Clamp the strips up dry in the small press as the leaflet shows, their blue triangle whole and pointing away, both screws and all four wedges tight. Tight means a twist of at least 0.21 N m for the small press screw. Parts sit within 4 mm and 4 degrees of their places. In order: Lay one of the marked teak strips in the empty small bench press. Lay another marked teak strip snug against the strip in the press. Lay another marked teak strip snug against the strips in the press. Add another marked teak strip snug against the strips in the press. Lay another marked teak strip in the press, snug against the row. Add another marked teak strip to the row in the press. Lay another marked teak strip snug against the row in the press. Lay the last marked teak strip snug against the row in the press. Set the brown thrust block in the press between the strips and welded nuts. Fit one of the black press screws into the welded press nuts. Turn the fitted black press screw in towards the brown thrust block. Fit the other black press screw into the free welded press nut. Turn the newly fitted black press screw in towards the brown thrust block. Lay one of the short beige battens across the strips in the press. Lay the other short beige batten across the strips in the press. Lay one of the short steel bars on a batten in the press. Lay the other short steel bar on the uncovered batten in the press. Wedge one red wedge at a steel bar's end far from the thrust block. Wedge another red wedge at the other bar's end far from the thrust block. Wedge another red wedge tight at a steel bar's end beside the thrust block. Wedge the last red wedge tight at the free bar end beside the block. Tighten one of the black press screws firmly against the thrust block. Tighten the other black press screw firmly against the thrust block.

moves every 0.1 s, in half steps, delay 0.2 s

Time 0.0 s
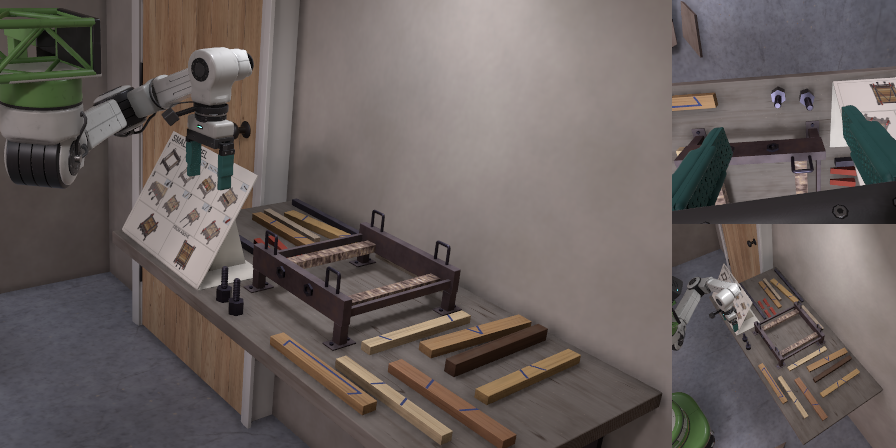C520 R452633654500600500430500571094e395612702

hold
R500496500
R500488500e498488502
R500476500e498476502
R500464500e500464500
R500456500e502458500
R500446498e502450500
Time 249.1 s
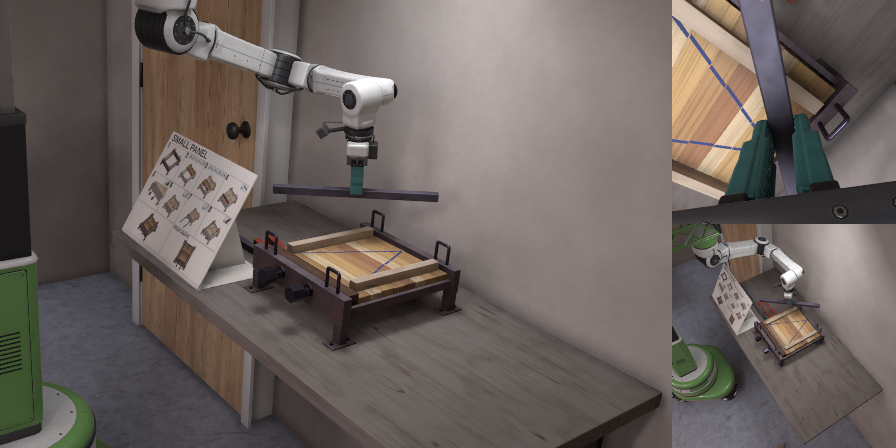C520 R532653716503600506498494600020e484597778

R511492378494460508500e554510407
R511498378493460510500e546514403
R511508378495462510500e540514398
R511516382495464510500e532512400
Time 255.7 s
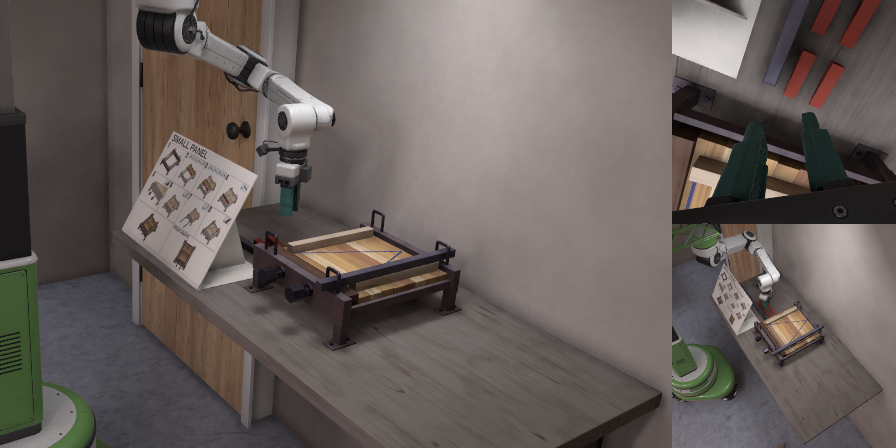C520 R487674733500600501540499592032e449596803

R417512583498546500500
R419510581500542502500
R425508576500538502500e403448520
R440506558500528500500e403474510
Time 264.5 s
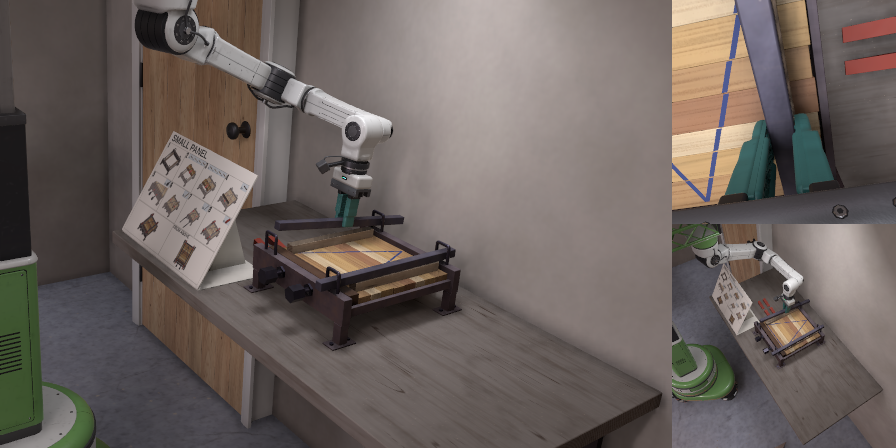C520 R526677721493600494438500578020e474605783

R485506487
R471500476
R462496470e498504500
R460496468e500504498
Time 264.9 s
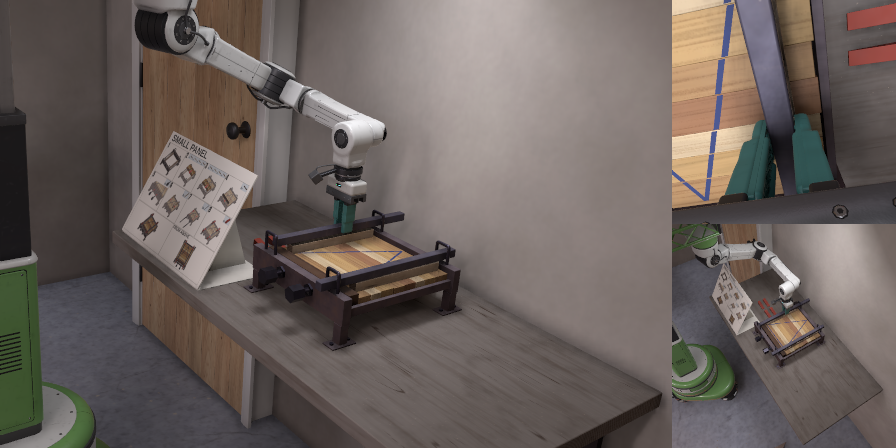C520 R525679720500600500438500578020e474606783

R467502476e498506498
R479508485500500500510e498506496
R491506491500500500509
hold
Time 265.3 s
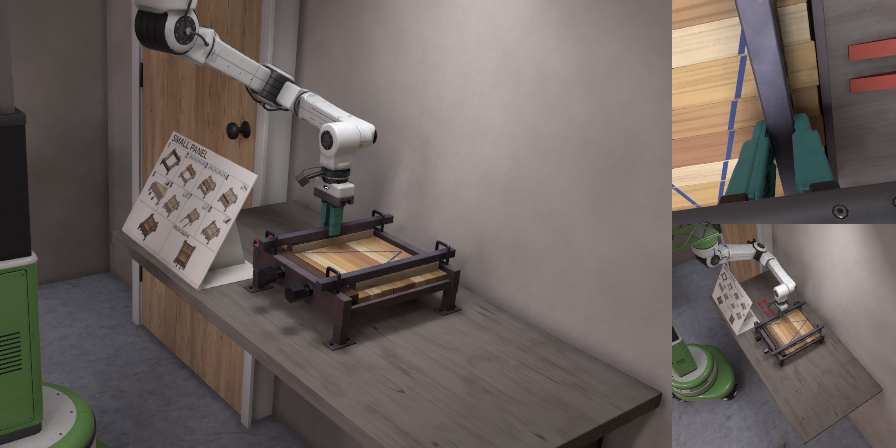C520 R517680714500600500438500578020e473607782

hold
hold
hold
hold
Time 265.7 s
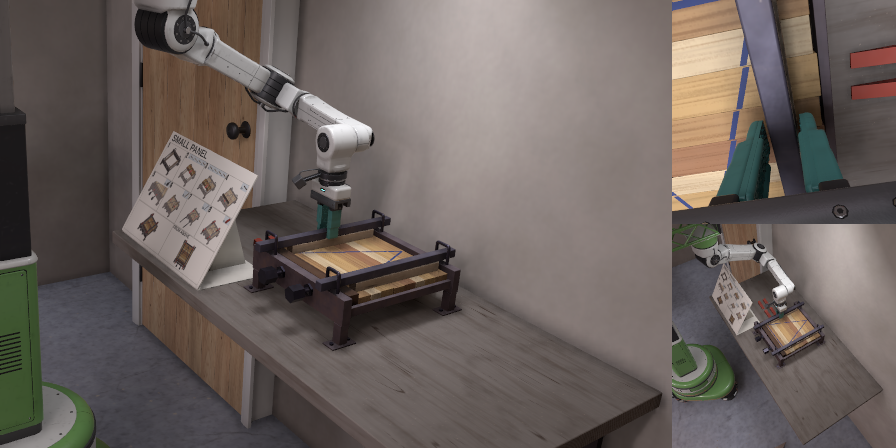C520 R516680713500600500438500578030e473607782

hold
R498476500
R498454502500502500500
R493446510500514500500
R487452519500530500503
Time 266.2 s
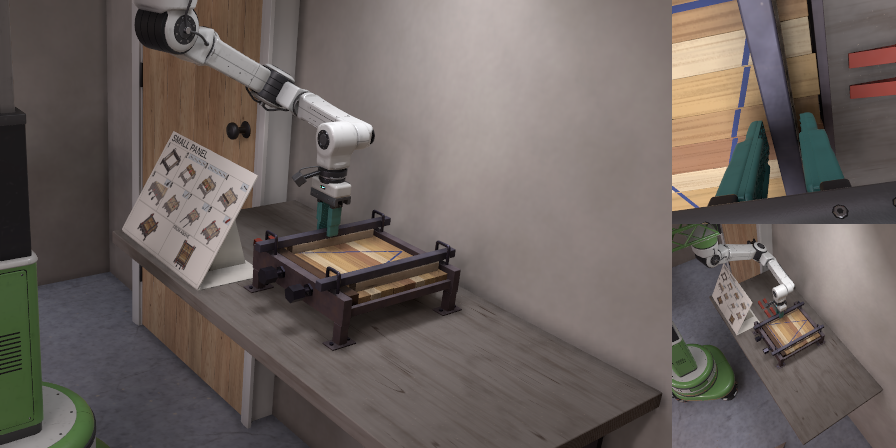C520 R516676713500600500438500578029e473606783

R476472539500542500500e480462539
R465494556500552500500
R456516569500558500500
R449530577500560500500
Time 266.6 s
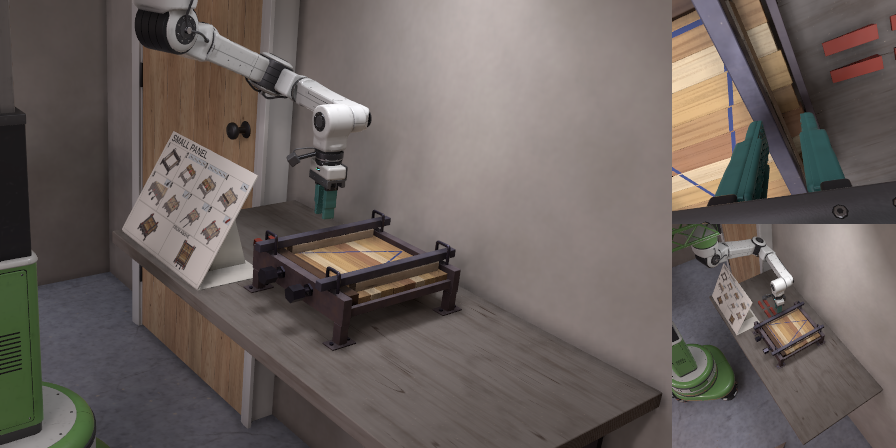C520 R511670720500600500462500593032e469598791

R447542581500560500500e431474552
R445548583500560502500
R445554585502560502500
R445556585502560500500
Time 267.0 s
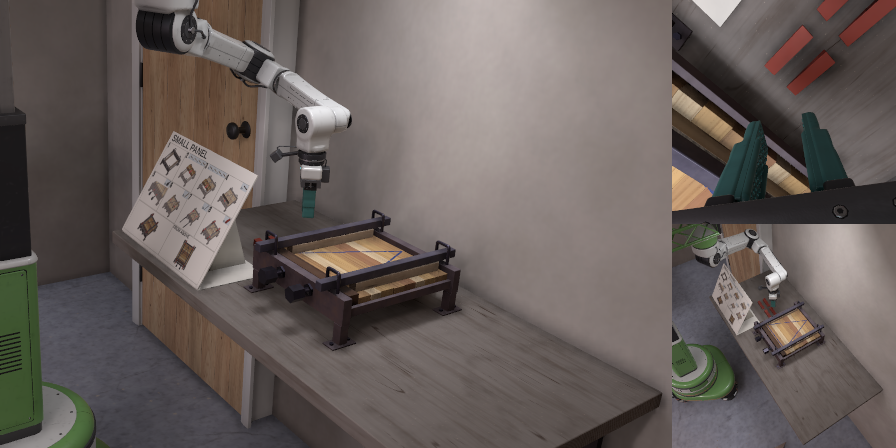C520 R502677735500600500499500600032e458595799

R445558583500560500500e438476530
R447558583500560500500e446474525
R451558577500560500500e459478518
R456554569500558500500
